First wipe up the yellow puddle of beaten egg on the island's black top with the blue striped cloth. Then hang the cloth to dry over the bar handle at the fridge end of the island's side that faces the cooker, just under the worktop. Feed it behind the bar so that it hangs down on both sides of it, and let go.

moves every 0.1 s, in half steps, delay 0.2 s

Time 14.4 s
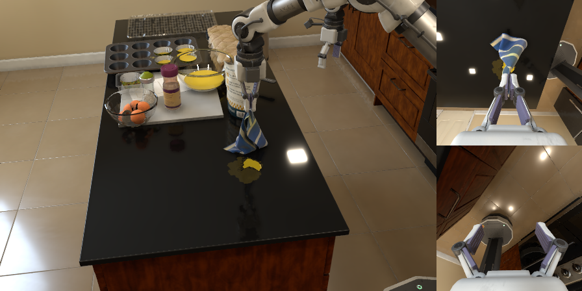C536 R589682625500600500562500579096e642585583 L513659514500600500599500512002e570567473

L512558433
L513550429
L513546429
L513546429
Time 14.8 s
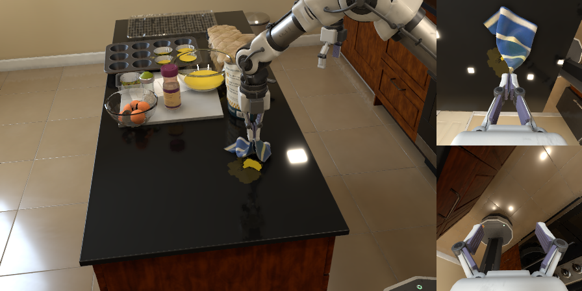C536 R589682625500600500562500579096e642585583 L515672500500600500599499512002e565567464

L513546429
L511546428
L511544428
L512542431
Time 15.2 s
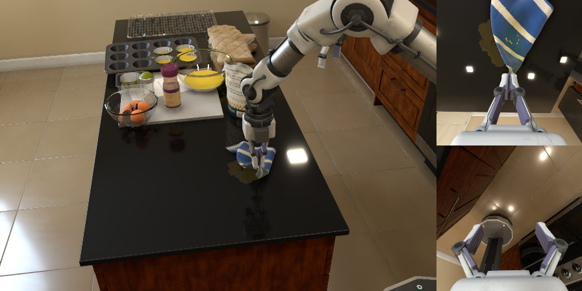C536 R589682625500600500562500579096e642585583 L517683485500600501599499512002e559569452

L511540437
L508528453
L508516471498500501512
L506504487
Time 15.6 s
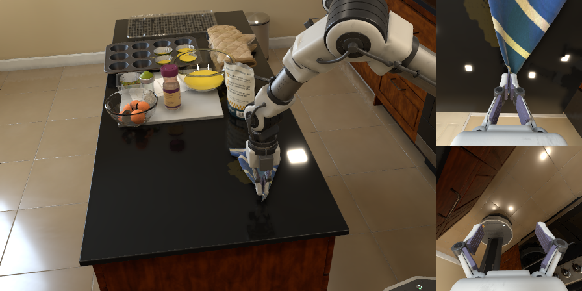C536 R589682625500600500562500579096e642585583 L518692470501600501599499512002e553575436

L503494495500500500536
L502484501500496500500
L503474505500492500537
L503448513499480502500
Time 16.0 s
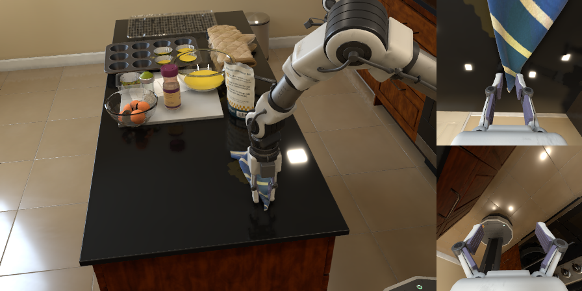C536 R589682625500600500562500579096e642585583 L519693468500600501599500512037e553575434

L501428521498464499517
L499436529500444500500
L500460533500430500503
L497482534500420500500
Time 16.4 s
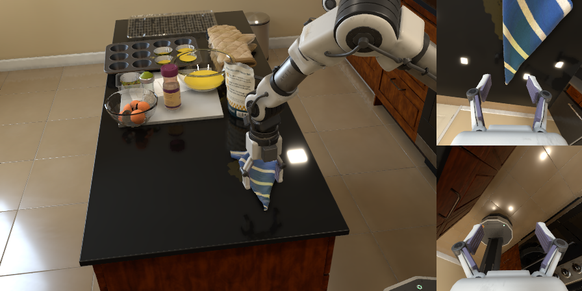C536 R589682625500600500562500579096e642585583 L518680473500600500593500538070e558568435

L497492534500416500503
L498496532500414500500
L500496531500414500503
L500494533502414501500
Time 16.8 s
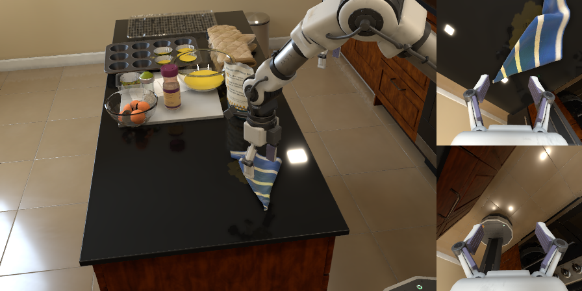C536 R589682625500600500562500579096e642585583 L517678479500600500561500579076e559567442

L499496535502414501503
L497496534502414501500
L498496532500416500503
L498496532500414500500
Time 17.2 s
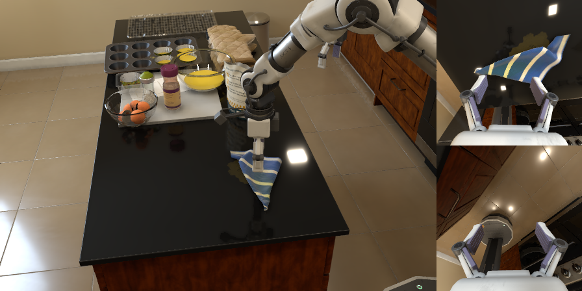C536 R589682625500600500562500579096e642585583 L517678486500600500503500600082e561567450

L500498533502414501503
L500496533502414501500
L498496532500414500503
L497496534500414500500
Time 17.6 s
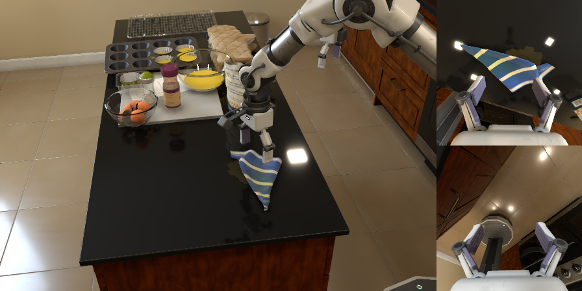C536 R589682625500600500562500579096e642585583 L516677494500600500437500578089e562569459

L497496534501416502500
L498496532501414502503
L498496531500416500504
L499496527500432500500
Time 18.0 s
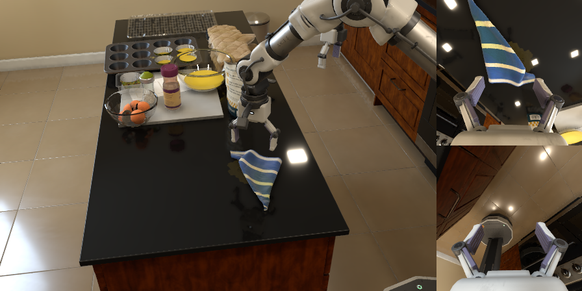C536 R589682625500600500562500579096e642585583 L515677501500600500406500534094e563570465

L501496519502450501500
L502498509502474501500
hold
hold
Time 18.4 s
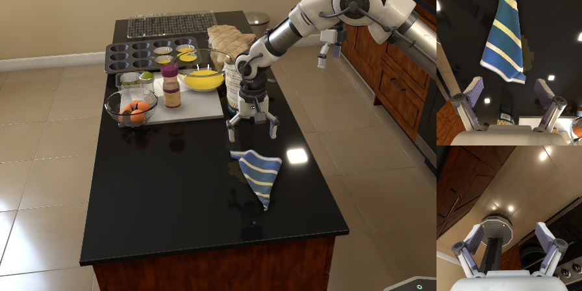C536 R589682625500600500562500579096e642585583 L514677506500600500401500488096e564572470

L502498499500500500500
hold
L504504499500502500500
L509516496500504500500
